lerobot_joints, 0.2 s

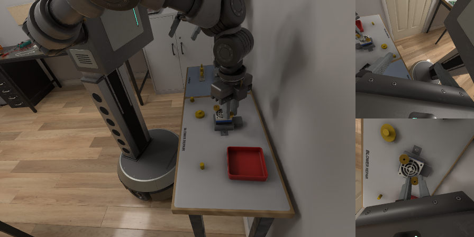R joints 112 11 -134 84 -52 26 -162, 597 -168 66, 0 0 -100, 56 83 0, 18. L joints 73 42 -50 137 -66 21 -93, 344 72 217, -22 -76 -61, -96 29 -2, 110. Torso joints 694. Base. Camera 693 -612 461, -41 63 -66, 89 43 -15
{"right_j1.pos": 112.1, "right_j2.pos": 10.7, "right_j3.pos": -134.4, "right_j4.pos": 84.0, "right_j5.pos": -52.0, "right_j6.pos": 25.6, "right_j7.pos": -162.3, "right_grip.pos": 17, "left_j1.pos": 73.2, "left_j2.pos": 41.5, "left_j3.pos": -49.6, "left_j4.pos": 136.9, "left_j5.pos": -65.7, "left_j6.pos": 21.3, "left_j7.pos": -93.5, "left_grip.pos": 100, "t1.pos": 694.0, "forward.pos": 0.0, "left.pos": 0.0, "turn_left.pos": 0.0}

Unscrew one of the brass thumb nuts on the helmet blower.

{"right_j1.pos": 112.3, "right_j2.pos": 10.8, "right_j3.pos": -134.4, "right_j4.pos": 83.9, "right_j5.pos": -52.1, "right_j6.pos": 25.8, "right_j7.pos": -162.5, "right_grip.pos": 26, "left_j1.pos": 73.2, "left_j2.pos": 41.5, "left_j3.pos": -49.6, "left_j4.pos": 137.0, "left_j5.pos": -65.7, "left_j6.pos": 21.3, "left_j7.pos": -93.3, "left_grip.pos": 100, "t1.pos": 694.2, "forward.pos": 0.2, "left.pos": 0.0, "turn_left.pos": 0.0}
